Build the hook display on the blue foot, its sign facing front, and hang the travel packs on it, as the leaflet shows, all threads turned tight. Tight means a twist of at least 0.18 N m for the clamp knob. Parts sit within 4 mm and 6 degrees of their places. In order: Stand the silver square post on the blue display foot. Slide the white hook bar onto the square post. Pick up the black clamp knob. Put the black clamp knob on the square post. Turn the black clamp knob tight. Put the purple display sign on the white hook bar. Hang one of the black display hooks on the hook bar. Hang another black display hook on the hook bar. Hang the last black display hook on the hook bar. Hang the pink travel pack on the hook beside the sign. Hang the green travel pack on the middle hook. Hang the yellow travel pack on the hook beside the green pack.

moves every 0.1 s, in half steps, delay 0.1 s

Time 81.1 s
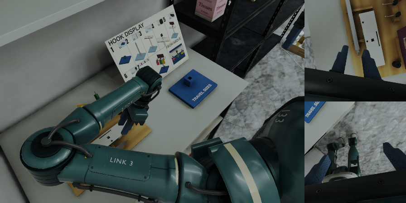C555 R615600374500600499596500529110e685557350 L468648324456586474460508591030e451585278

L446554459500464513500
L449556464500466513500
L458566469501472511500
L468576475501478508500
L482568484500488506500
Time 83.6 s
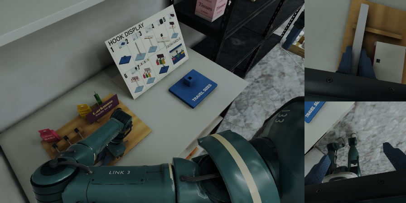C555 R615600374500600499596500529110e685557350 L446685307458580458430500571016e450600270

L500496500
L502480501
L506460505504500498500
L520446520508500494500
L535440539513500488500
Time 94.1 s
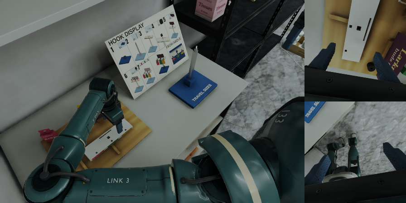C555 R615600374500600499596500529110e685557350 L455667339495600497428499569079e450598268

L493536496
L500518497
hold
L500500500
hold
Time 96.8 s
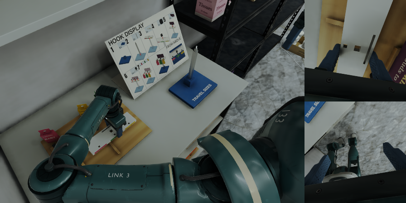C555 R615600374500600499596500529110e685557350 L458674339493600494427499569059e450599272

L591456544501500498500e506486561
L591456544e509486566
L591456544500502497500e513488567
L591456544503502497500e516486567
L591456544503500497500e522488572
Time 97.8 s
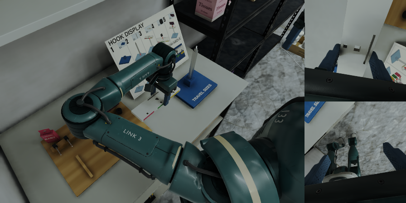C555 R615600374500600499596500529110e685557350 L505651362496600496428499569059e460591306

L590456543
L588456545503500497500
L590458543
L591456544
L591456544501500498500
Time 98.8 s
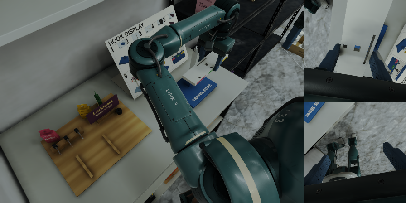C555 R615599374500600499596500529110e685557350 L552628385499600499429500570059e495580338

L538470548503500500500
L506480548
L486490541
L481496528
L488498514
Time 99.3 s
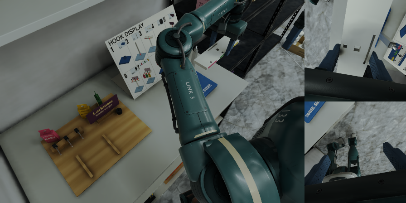C555 R615600374500600499596500529110e685557350 L560622397500600500429500570059e510577343

hold
hold
L487500512
L472500526
L460500537501500498500
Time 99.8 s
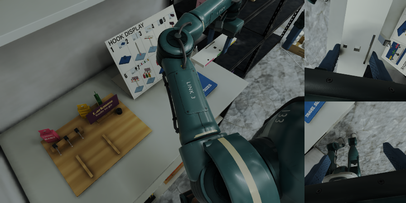C555 R615600374500600499596500529110e685557350 L558622400500600500429500571059e510578343

L455500540501502498500
L455500540
L459502538
L471510528
L483516517503500500500
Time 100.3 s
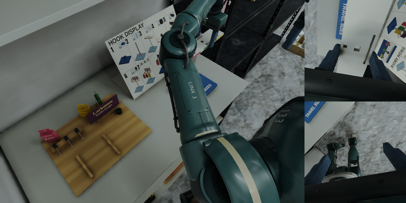C555 R615600374500600499596500529110e685557350 L547622410501600500430500571059e513579344

L495512506
hold
hold
hold
L498500499
L498502499
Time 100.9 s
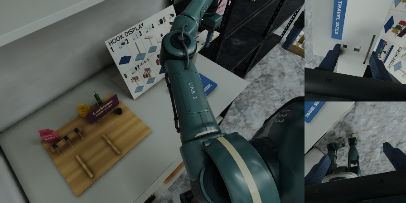C555 R615600374500600499596500529110e685557350 L545624412501600501430500571059e512580344

L500506500
L500506500
L500508500
L500508500
L500510500
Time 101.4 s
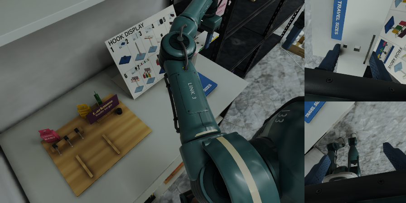C555 R615600374500600499596500529110e685557350 L545626412501600502430500571059e512581344

L500510500
L500510500
L500508500
L500506500
L500504500
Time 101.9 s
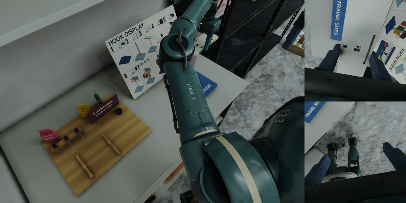C555 R615600374500600499596500529110e685557350 L545628412501600501430500571059e512582344

L500506500
L500510500
L500514500
L500500500
hold
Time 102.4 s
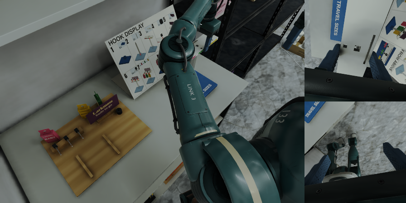C555 R615599373500600499596500529110e685557350 L545629412501600502430499571059e511583344

hold
hold
hold
hold
hold
L500496500
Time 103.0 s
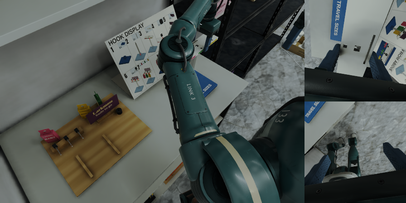C555 R615600374500600499596500529110e685557350 L545629412501600501430500571059e511583344

L500492500
L500488500499500502500
L501486498
L501486498
L500486497499500502500
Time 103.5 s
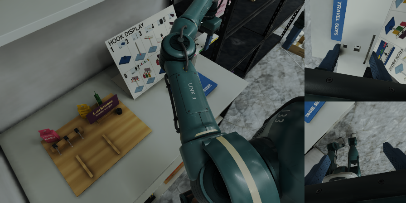C555 R615600374500600499596500529110e685557350 L545627412500600501430500571059e512582344

L500490497
hold
L500502500
L500506500
L500506500
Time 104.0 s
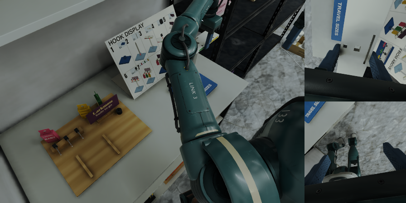C555 R615600374500600499596500529110e685557350 L545626412500600500430500571059e513581344

L500506500
L500504500
L500506500
L500506500
L500508500
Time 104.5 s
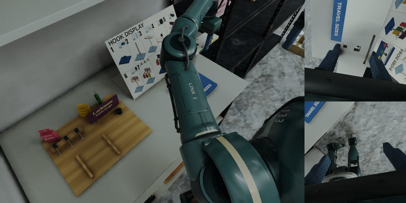C555 R615600374500600499596500529110e685557350 L545628412500600500430500571059e513582344

L500506500
L498504499
L498506499
L500508500
L502510501
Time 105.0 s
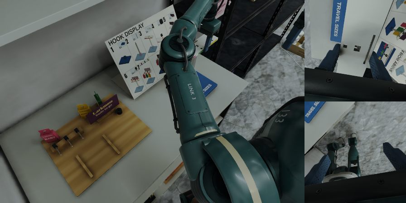C555 R615600374500600499596500529110e685557350 L545629412500600500430500571059e512583344

L503514500
L500500500
hold
hold
hold
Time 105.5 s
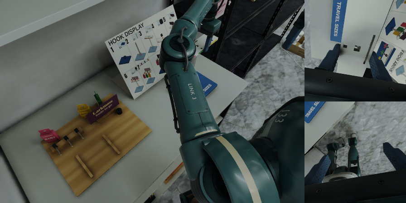C555 R615600374500600499596500529110e685557350 L545629412500600500430500571059e512583344

hold
hold
L502500501
L502496501
L503492500
L500488500
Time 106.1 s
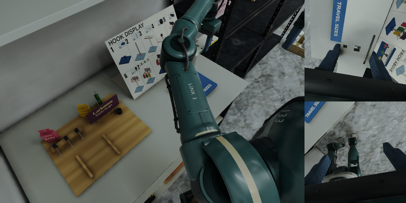C555 R615600374500600499596500529110e685557350 L545629412500600500430500571059e513583345

L500486500
L499486502498500499500
L499488502
L498488499
L498494499
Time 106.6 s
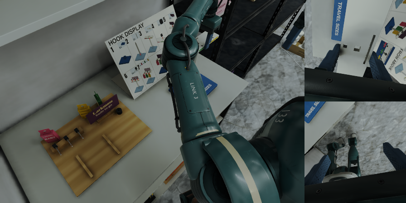C555 R615600374500600499596500529110e685557350 L545626412500600500430501571059e514582345

L498500499
L500506500
L500506500
L500506500
L500506500
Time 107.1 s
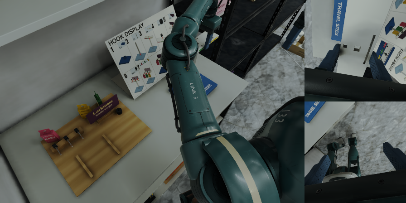C555 R615600374500600499596500529110e685557350 L545626412500600499430501571059e514582344

L500506500
L500506500
L500506500
L500506500
L500506500
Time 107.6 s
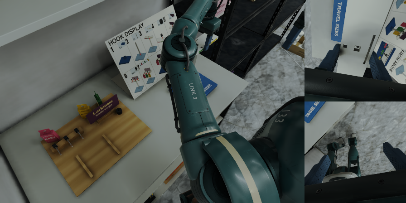C555 R615600374500600499596500529110e685557350 L545628412500600499430501571059e513582345

L500506500
L500508500
L502510501
L503514503
L500500500
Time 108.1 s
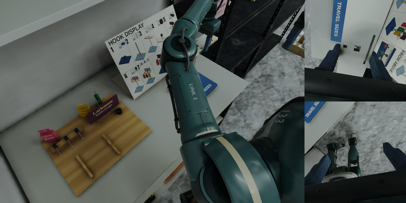C555 R615599373500600499596500529110e685557350 L545629412500600500430500571059e513583345

L499500502
hold
hold
hold
hold
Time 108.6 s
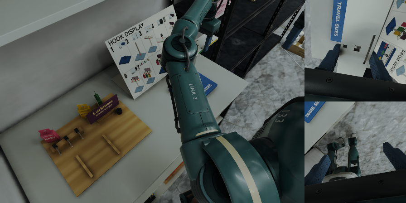C555 R615600374500600499596500529110e685557350 L545629412500600499430501571059e513583345

L502500501
L502496501
L502492501
L499488502501502498500
L500486500
L499486502
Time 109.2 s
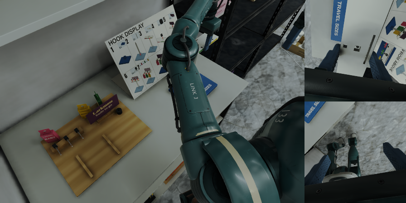C555 R615600374500600499596500529110e685557350 L545628412501600500430501571059e514583345

L502486501
L502488501
hold
L500502500
L500506500
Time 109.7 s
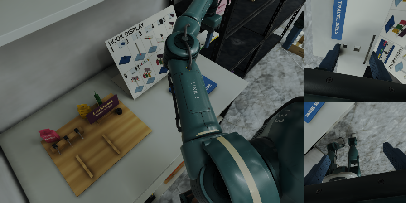C555 R615600374500600499596500529110e685557350 L545625413501600500430501572059e515581345

L500506500
L500504500
L500508500
L500510500
L500500500
hold
L499500502
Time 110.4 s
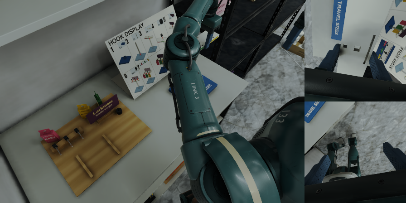C555 R615600374500600499596500529110e685557350 L545626413501600500430501572059e515582345

hold
hold
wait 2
L500496500
L500494500
L498496499
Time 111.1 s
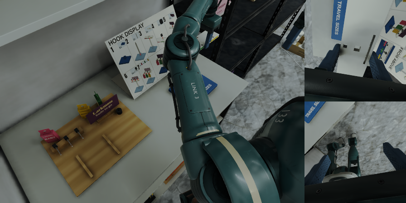C555 R615600374500600499596500529110e685557350 L545626413501600500430501572059e515582345

L498502496
L497508495
L495510493
L497510495
L497508495502500501500
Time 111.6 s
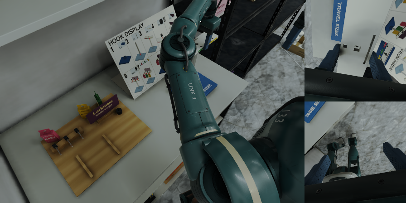C555 R615600374500600499596500529110e685557350 L544627412501600500430501572059e512582344

L497508497
L498506499
L500506500
L500506500
L500506500
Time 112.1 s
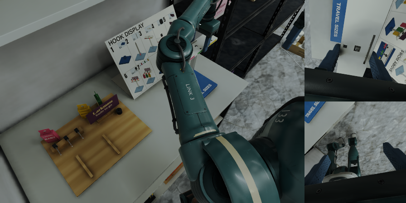C555 R615600374500600499596500529110e685557350 L544629411500600501430500572059e510583344

L500506500
L500504500
L500498500
L500494500
L500492500
L500496500
L500502500
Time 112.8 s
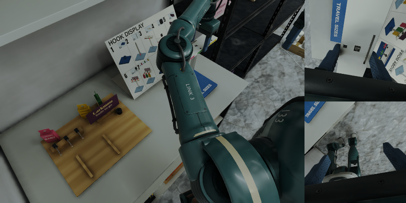C555 R615600374500600499596500529110e685557350 L544629411500600501430500572059e510583344

L500506500
L500506500
L500508500
L502512501
L500500500
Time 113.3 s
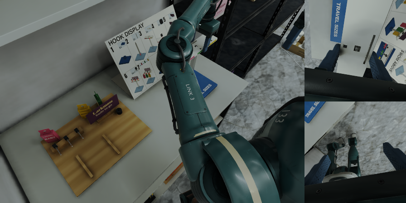C555 R615599374500600499596500529110e685557350 L544629411500600501430500572059e510583344

hold
hold
hold
hold
hold
hold
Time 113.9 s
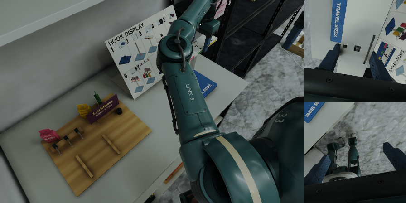C555 R615600374500600499596500529110e685557350 L544629411500600501430500572059e510583344

L498498499
L498494499
L500490500
L503486503
L503486503
L503486503501498498500
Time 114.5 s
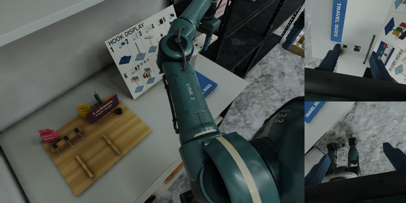C555 R615600374500600499596500529110e685557350 L544627411500600501430500572059e511582344

L502488504
L500492503
L502498501
L500504500
L500506500
